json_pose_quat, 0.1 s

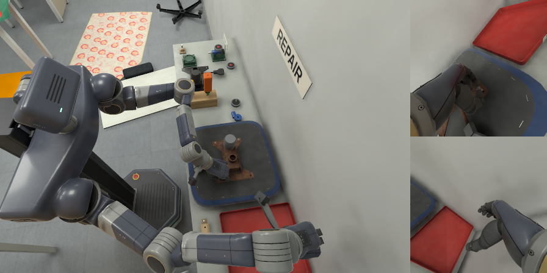R 682 -325 375, 0 0 -100, 98 21 0, 88, tips 15 -4 124, 21 99 126, 4 99 125, -12 99 122, -28 99 105. L 515 -60 79, 4 -1 -100, -97 25 -4, 1, tips 17 -34 106, 19 -56 108, 7 -44 69, -10 -41 62, -22 -39 56. Base. Camera 460 -374 1039, 0 49 -87, 100 -3 -2
{"right": {"position": [0.682, -0.325, 0.375], "rotation": [0.000, 0.629, 0.778, 0.000], "gripper": 0.088, "thumb": [0.015, -0.004, 0.124], "index": [0.021, 0.099, 0.126], "middle": [0.004, 0.099, 0.125], "ring": [-0.012, 0.099, 0.122], "little": [-0.028, 0.099, 0.105]}, "left": {"position": [0.515, -0.060, 0.079], "rotation": [0.011, -0.611, 0.791, -0.015], "gripper": 0.001, "thumb": [0.017, -0.034, 0.106], "index": [0.019, -0.056, 0.108], "middle": [0.007, -0.044, 0.069], "ring": [-0.010, -0.041, 0.062], "little": [-0.022, -0.039, 0.056]}, "base": [0.000, 0.000, 0.000]}

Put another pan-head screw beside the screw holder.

{"right": {"rotation": [0.001, 0.629, 0.778, -0.001]}, "left": {"position": [0.508, -0.088, 0.091], "rotation": [0.011, -0.582, 0.813, -0.015], "gripper": 0.000, "index": [0.019, -0.054, 0.107], "middle": [0.006, -0.044, 0.070], "little": [-0.021, -0.039, 0.056]}}
